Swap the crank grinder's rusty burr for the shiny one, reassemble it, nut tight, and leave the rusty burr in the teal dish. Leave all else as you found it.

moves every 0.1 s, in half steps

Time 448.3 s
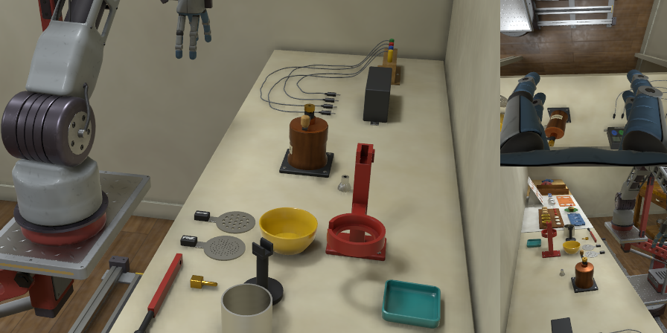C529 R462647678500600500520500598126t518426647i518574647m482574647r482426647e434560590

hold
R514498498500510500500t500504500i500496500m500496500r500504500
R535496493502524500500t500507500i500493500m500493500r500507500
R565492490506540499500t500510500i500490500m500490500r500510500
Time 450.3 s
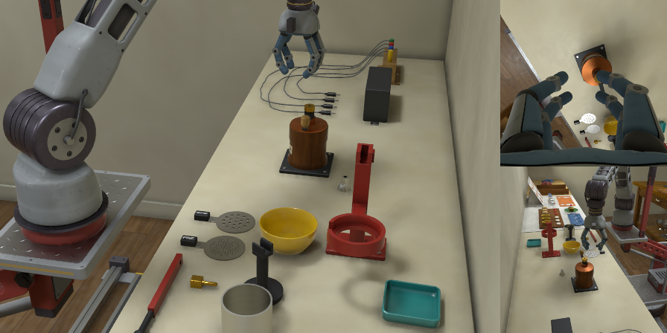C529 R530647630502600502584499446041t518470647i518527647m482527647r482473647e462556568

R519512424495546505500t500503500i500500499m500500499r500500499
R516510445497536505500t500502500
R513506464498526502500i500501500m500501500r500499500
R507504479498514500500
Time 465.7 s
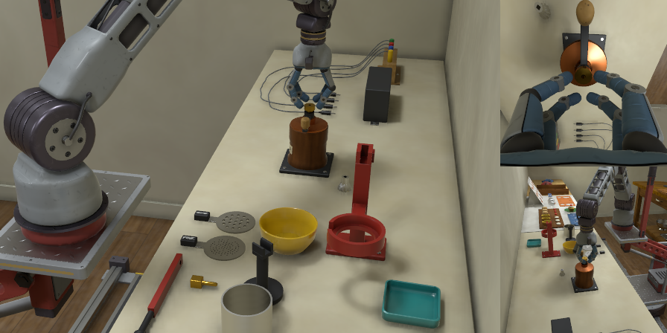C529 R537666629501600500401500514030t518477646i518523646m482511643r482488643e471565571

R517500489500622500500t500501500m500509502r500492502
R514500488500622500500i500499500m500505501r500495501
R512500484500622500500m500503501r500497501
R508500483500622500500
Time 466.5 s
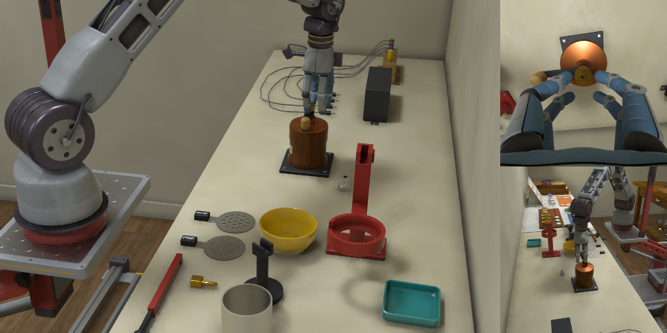C529 R540667622500600500540500592031t518477646i518524646m482523646r482477646e473564568

R488500486500622500500
R486500488500622500500
R483500492500622500500
R481500497500622500500
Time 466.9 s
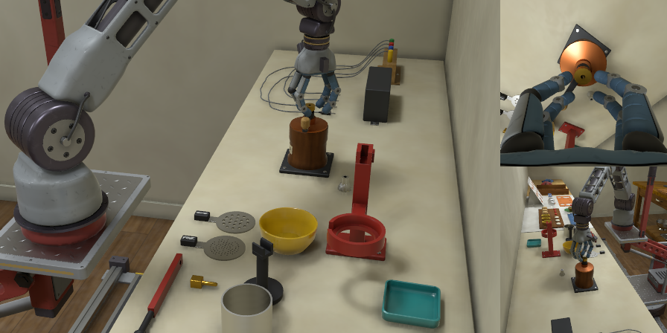C529 R538666619500600500592500538031t518477646i518524646m482523646r482477646e471561566

R480500501500622500500
R480500503500622500500
R483500507500620500500
R485500510500620500500
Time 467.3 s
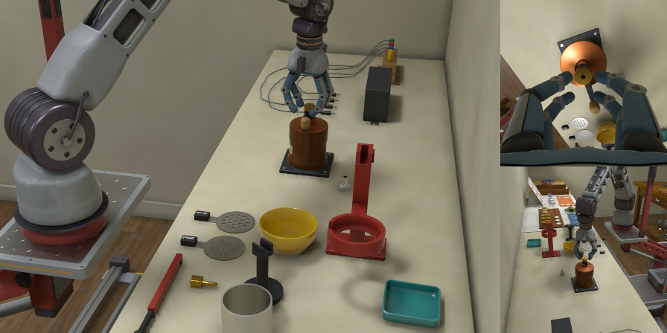C529 R534666620500600500583500445031t518477646i518524646m482523646r482477646e469559566

R488500516500622500500
R490500518500622500500
R495500519500622500500
R499500520500622500500
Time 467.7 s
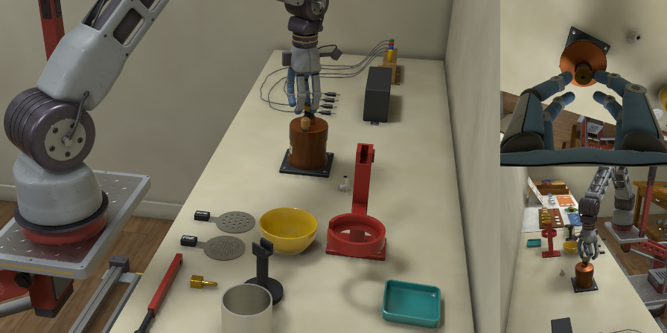C529 R532666623500600500512500401031t518477646i518524646m482523646r482477646e468560568

R503500520500622500500
R507500517500614500500
R505500509500574500500
hold
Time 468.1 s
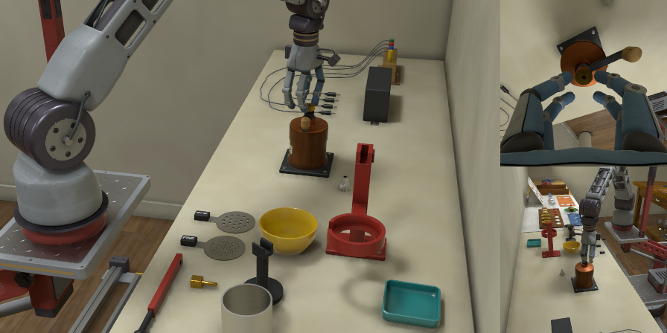C529 R532667627500600500442500419031t518477646i518524646m482523646r482477646e469562570

hold
R500500500500500500500
hold
Rt500501500i500499500m500499500r500501500
R498500500500498500500t500505500i500495500m500495500r500504500
Rt500508500i500492500m500492500r500508500
R500500500500496500500t500504500i500496500m500499500r500501500
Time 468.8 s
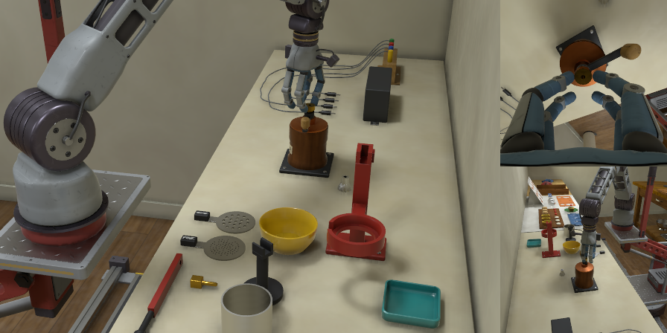C529 R532667627500600500441500420024t518480646i518520647m482519646r482480646e468562570

R500502500t500505498i500492497m500492497r500508497
R500502500498496500500t500514494i500479491m500481491r500519491
R500500500500494500500t500522489i500468483m500469484r500531484
R497500496500476500500t500522489i500468483
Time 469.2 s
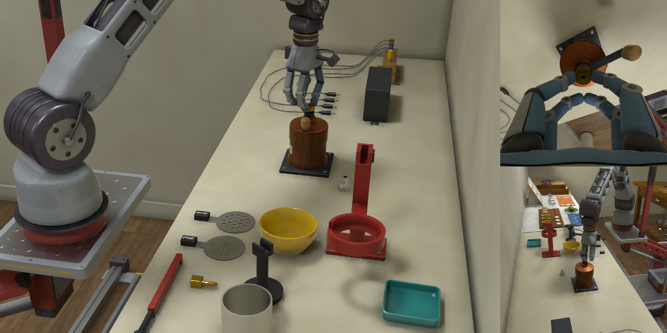C529 R532667627500600500443500418019t518483646i518518646m482505641r482494641e469562570

R497500492500452500500t500523489i500466482m500480489r500520489
R496498488500420500500m500480490r500520490
R497498482500396500500
R499498480500384500500m500480489
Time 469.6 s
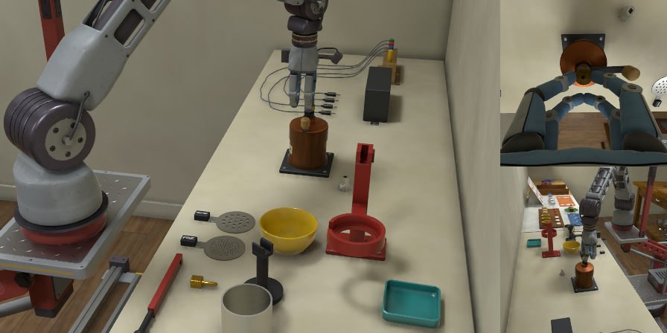C529 R531667625500600500481500402019t518483645i518518645m482505641r482495641e468560569

R503498481500380502500
R508498483500380502500
R512500484500380500500
R514498488500378500500
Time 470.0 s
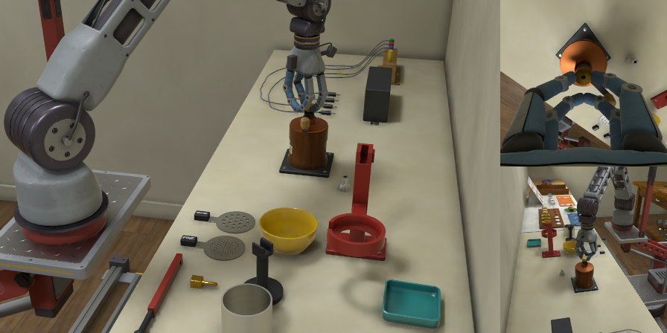C529 R533667621500600500569500428019t519483645i518518645m482505642r482495642e468560567

R517498491500378500500
R519500495502380500500
R520498497502380500500
R521498503500380500500
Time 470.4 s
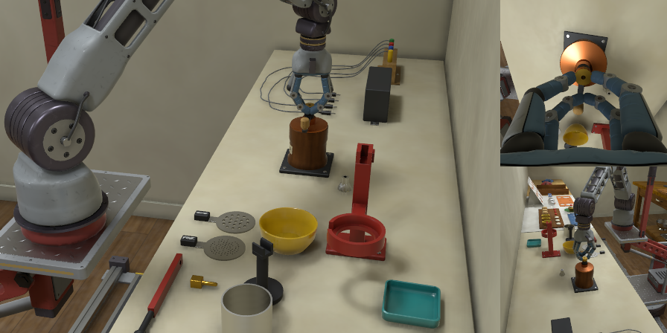C529 R536667619500600500600500506019t518483645i518517645m482505642r482495642e470561566

R519498507500380500500
R516498512500380500500
R514498514500378500500
R511498517500378502500
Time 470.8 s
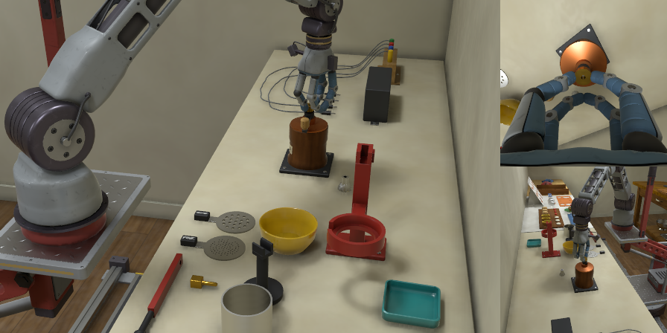C529 R540667621500600500561500579019t519483646i518517645m482505642r482495642e472563567

R507498519500380502500
R503498520500380500500
R499498520502380500500
R495498519500380502500
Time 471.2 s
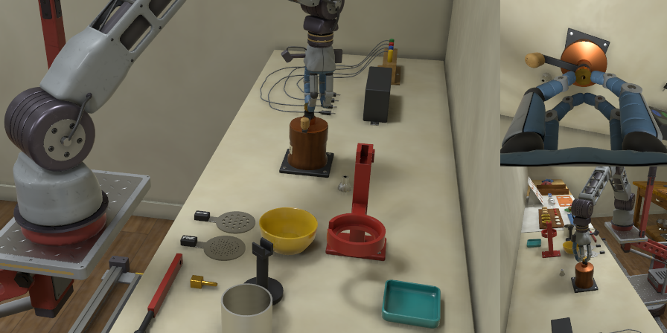C529 R541667625500600500479500598019t519483646i518517645m482505642r482495642e473566570

R490498518500380502500
R488498516500380500500
R484498513500380500500
R481498509500380500500
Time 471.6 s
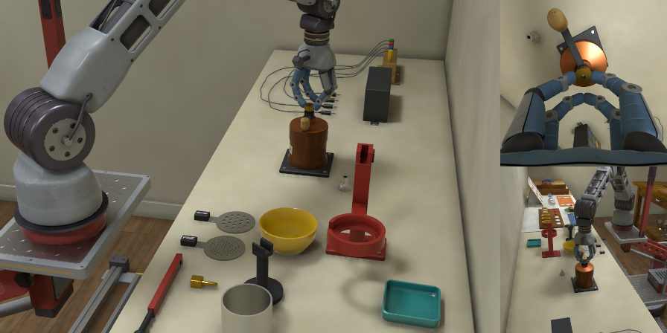C529 R538667628500600500413501549019t519483646i518517645m482505642r482495642e472566571

R481498505500380502500
R482498501500380502500
R481498497500388502500
R488498498500426500500
